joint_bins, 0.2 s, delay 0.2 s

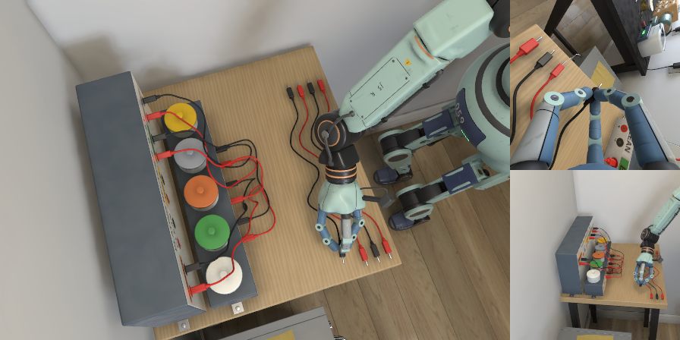R joints -8 30 108 -103 -48 103, 474 260 82, 11 76 -64, 90 20 39, 7, tips 0 -13 146, 6 4 143, -12 7 146. Torso joints 229. Camera 668 385 1026, -6 -33 -94, -97 22 -2

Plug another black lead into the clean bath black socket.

121 120 137 178 153 117 0 128 129 128 127 127 127 129 127 127 128
